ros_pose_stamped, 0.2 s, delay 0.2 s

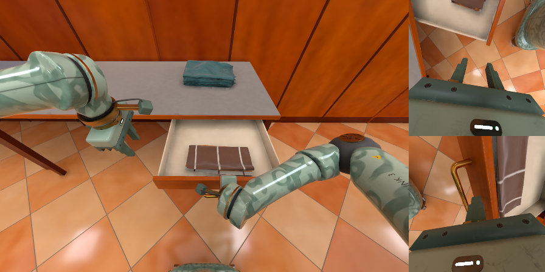R 409 -72 711, 50 0 -87, 87 -1 50, 0. L 458 206 913, 18 0 -98, -98 0 -18, 42. Base. Head 0 48. Camera 215 0 1218, 67 0 -74, 0 -100 0
right_pose: {position: {x: 0.4092, y: -0.0721, z: 0.7107}, orientation: {x: 0.686, y: 0.680, z: 0.182, w: 0.181}}
right_gripper: {position: 0.0000}
left_pose: {position: {x: 0.4580, y: 0.2056, z: 0.9133}, orientation: {x: -0.706, y: 0.702, z: -0.065, w: 0.066}}
left_gripper: {position: 0.0423}
base: {forward: 0.0000, left: 0.0000, turn_left: 0.000}
head: {pan: -0.001, tilt: 0.835}

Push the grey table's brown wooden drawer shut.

right_pose: {position: {x: 0.4208, y: -0.0722, z: 0.7113}, orientation: {x: 0.685, y: 0.679, z: 0.188, w: 0.187}}
left_pose: {position: {x: 0.4581, y: 0.2054, z: 0.9133}, orientation: {x: -0.706, y: 0.702, z: -0.065, w: 0.066}}
base: {forward: 0.0002, left: -0.0001, turn_left: 0.000}
